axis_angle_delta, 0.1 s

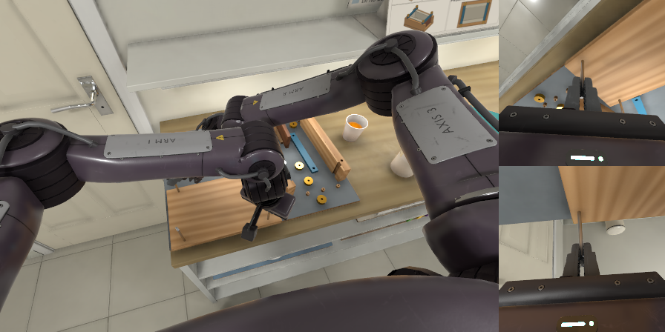R 532 82 94, 1 71 -71, -100 1 0, 5. L 379 -148 93, 18 -19 -97, 72 70 0, 6. Base. Head -16 54. Camera 130 -21 653, 56 -16 -81, -28 -96 0

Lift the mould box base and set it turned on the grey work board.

right position: -0.1 -0.1 0.1; rotation: 0.76 0.17 -0.63 0.2; gripper: 0.0
left position: -0.1 0.0 0.1; rotation: 0.50 0.37 -0.79 0.2; gripper: 0.0
base: 0.0 0.0 0.0
